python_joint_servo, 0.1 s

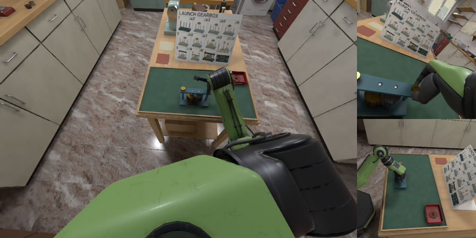R joints 11 24 124 -103 44, 485 -306 126, 7 2 -100, 75 -66 4, 8, tips 14 30 123, 15 64 125, 6 44 68, -10 40 59. Torso joints 685. Base. Camera 111 -19 639, 43 -13 -89, -29 -96 0
arm.servo_j([0.191, 0.415, 2.161, -1.801, 0.775])
arm.gripper.move(0.008)
arm.move_thumb(0.014, 0.030, 0.123)
arm.move_index(0.015, 0.064, 0.125)
arm.move_middle(0.006, 0.044, 0.068)
arm.move_ring(-0.010, 0.040, 0.059)
torso.move(0.685)
base.move(0.000, 0.000, 0.000)

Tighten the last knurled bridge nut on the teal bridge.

arm.servo_j([0.101, 0.457, 2.218, -1.745, 1.316])
arm.gripper.move(0.000)
arm.move_thumb(0.017, 0.044, 0.120)
arm.move_index(0.018, 0.047, 0.119)
arm.move_middle(0.006, 0.044, 0.065)
arm.move_ring(-0.010, 0.041, 0.058)
